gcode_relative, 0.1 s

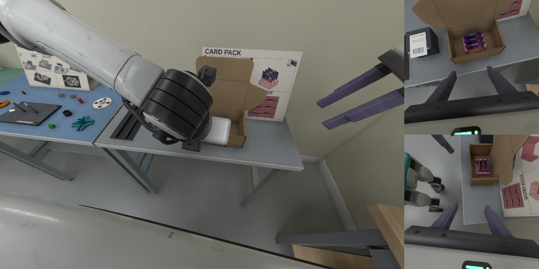R 472 -250 246, 6 46 -88, 99 -13 0, 74. L 387 62 162, 50 -2 -87, -2 -100 1, 88. Base. Camera 145 16 485, 61 13 -78, 20 -98 0

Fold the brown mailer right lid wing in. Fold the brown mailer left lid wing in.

T1 G91 G1 X10.8 Y6.4 Z-1.3 A-1.3 B0.1 C0.8 S69.8
T2 G91 G1 X20.1 Y15.3 Z1.9 A0.0 B-0.1 C-3.7 S80.6
